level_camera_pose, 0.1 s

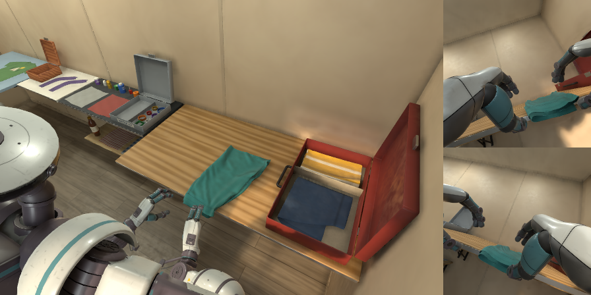R -159 958 590, 6 51 86, 24 -84 48, 68, tips 21 14 153, 30 102 155, 5 102 155. L -296 954 664, 67 49 56, -23 85 -47, 68, tips 21 -14 153, 30 -102 154, 5 -102 154. Base. Camera 1006, -3 67 74, 100 4 0
R460740398506551586524416548068t500500500i500500500m500500500 L426739416567549556477585453068t500500500i500500500m500500500 B500500500

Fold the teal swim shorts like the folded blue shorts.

R460740398506551586524416548069 L426738416567549556477585452068i500501500m500501500 B501507469
